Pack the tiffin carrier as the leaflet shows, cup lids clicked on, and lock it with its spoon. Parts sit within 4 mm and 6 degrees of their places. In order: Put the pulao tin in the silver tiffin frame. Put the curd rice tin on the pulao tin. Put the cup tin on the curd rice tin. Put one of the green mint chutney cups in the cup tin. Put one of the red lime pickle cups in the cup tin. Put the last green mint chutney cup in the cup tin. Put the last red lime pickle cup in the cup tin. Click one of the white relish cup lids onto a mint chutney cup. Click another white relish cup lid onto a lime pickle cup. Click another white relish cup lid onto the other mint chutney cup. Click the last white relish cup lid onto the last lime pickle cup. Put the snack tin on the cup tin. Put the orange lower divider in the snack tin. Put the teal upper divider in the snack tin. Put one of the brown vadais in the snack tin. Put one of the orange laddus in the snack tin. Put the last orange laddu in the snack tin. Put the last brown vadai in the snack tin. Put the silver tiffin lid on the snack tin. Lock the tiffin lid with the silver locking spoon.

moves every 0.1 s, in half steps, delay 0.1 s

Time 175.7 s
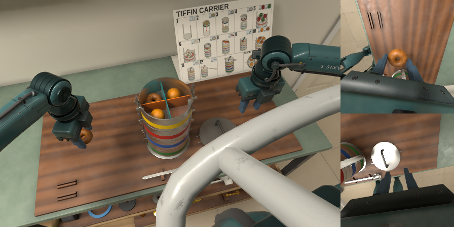C557 R557643347499600501597500524036e628583322 L439641325499600500512500599050e409578257

L596430493499520499500e528464529
L596432493499520499500e531466531
L596434496500520500500e538462535
L598440500500518500500e545462539
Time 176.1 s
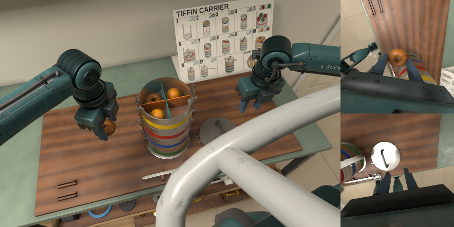C557 R557643347499600501597500524036e628583322 L460627324499600500527500596050e416570263

L601444506499518499500e554466545
L604456520499520499500e564474554
L606472533500520500500e575484561
L602488543500520500500e580494561
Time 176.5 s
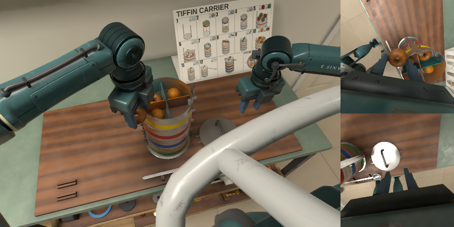C557 R557643347499600501597500524036e628583322 L483617328499600500540501592050e430564275

L594500546501518499500e581500556
L579510541501514499500
L564516534501512499500
L543516524501508499500
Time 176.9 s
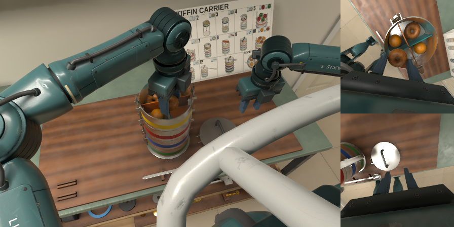C557 R558643347499600501597500524036e628583322 L500618336500600500550501586050e445565285

L528510517501504499500
L513506509500502500500
hold
hold
